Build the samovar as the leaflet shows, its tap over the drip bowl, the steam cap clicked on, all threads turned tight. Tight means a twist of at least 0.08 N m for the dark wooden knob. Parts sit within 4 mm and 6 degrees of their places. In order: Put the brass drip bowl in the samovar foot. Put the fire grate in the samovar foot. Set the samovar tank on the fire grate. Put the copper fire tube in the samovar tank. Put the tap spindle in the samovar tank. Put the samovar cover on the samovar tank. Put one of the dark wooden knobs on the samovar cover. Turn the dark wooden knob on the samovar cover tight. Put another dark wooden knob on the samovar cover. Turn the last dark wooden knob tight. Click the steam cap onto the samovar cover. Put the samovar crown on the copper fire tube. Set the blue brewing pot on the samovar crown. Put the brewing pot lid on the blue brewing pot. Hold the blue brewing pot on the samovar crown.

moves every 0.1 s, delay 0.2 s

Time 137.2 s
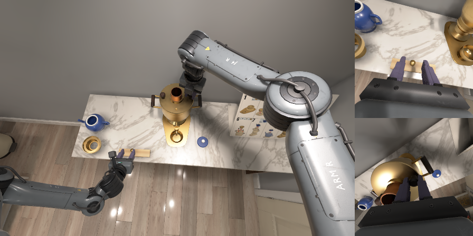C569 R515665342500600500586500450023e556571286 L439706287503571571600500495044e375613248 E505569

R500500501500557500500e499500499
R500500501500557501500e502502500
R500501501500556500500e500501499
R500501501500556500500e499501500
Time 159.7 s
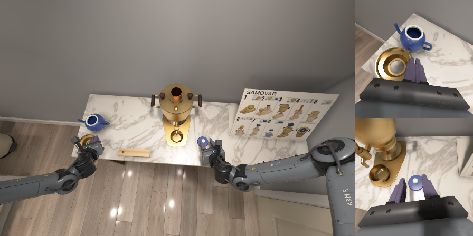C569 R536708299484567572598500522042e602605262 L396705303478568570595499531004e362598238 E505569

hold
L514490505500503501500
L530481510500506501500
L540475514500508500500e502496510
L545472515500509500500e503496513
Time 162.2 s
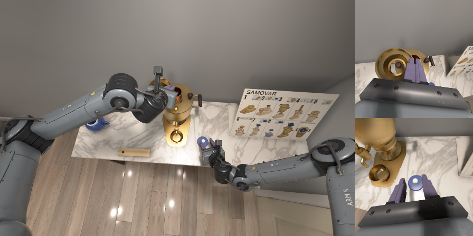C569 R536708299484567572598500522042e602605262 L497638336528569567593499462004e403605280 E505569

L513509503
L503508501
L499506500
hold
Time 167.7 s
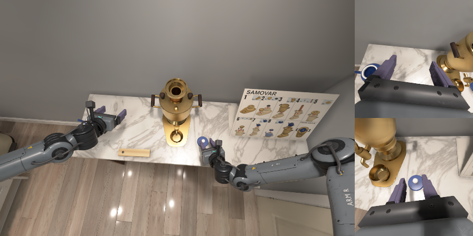C569 R536708299484567572598500522042e602605262 L429670327513565574598500482088e358590238 E505569

L451522497501495500500
L451522497501495500500
L451521497500495500500
L452520496500495500500
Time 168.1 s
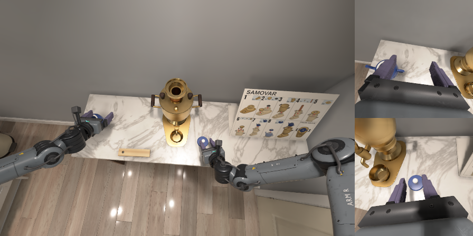C569 R536708299484567572598500522042e602605262 L409680326508565576599500490088e356587234 E505569

L460518497501495500500
L472517497
L486513498500498500500
L495509500
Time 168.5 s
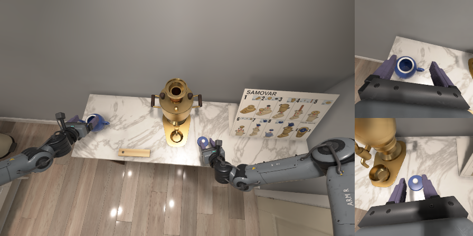C569 R536708299484567572598500522042e602605262 L388689325502564577600500497088e356587231 E505569

L499505501
L500503500
hold
hold
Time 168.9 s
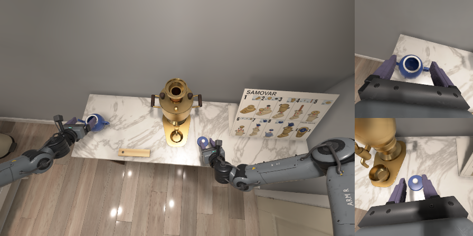C569 R536708299484567572598500522042e602605262 L385693325501564577600500499088e356589232 E505569

L500502501
L500509505
L500517509e508515512
L501520511
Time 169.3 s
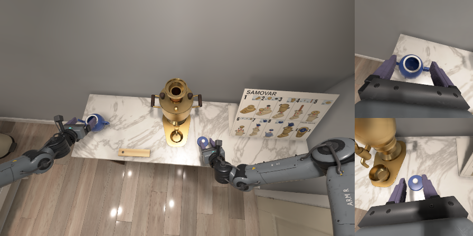C569 R536708299484567572598500522042e602605262 L384694325501564577600500499088e356590232 E505569

L500519511
L500519508
L500516507
L500509505
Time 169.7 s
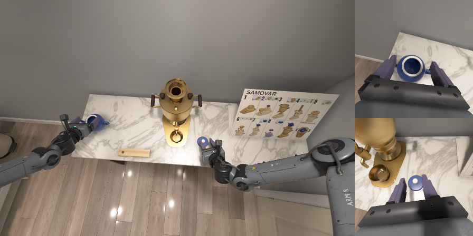C569 R536708299484567572598500522042e602605262 L385701329501564577600500499088e360597236 E505569

hold
hold
L500500499500500500460
L500500500501500500460
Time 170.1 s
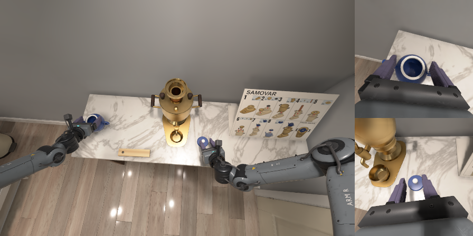C569 R536708299484567572598500522042e602605262 L385706331501564577600500499088e363601238 E505569

L500500500500500500460
hold
hold
hold
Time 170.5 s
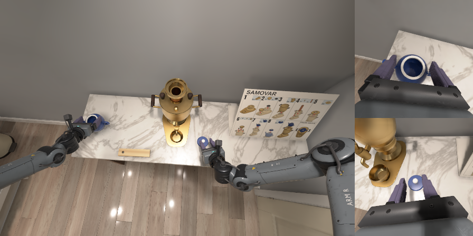C569 R536708299484567572598500522042e602605262 L385706331501564577600500499088e363601238 E505569

L500500500500500500460
L500500500500500500460
L500498500500500500490
L500489500500500500490
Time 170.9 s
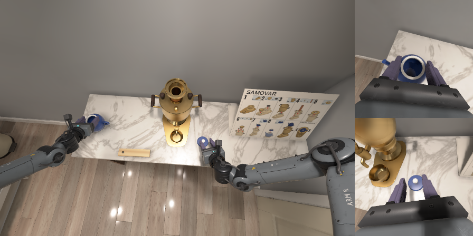C569 R536708299484567572598500522042e602605262 L385706331501564577600500499064e362600238 E505569

L500478500501500500490
L498475501
L499479501
L501488501
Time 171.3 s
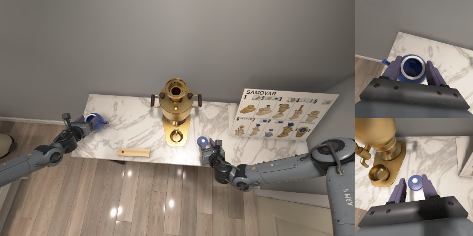C569 R536708299484567572598500522042e602605262 L385702331501564577600500499063e361597237 E505569

hold
hold
hold
hold
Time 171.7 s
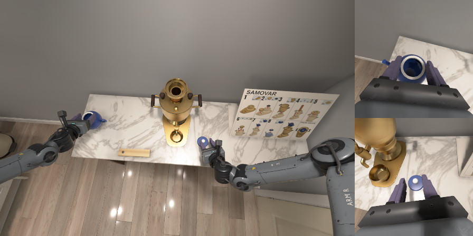C569 R536708299484567572598500522042e602605262 L385696331501564577600500499063e359593235 E505569

hold
L512490502
L526479504
L535472506
L539470506500499500500
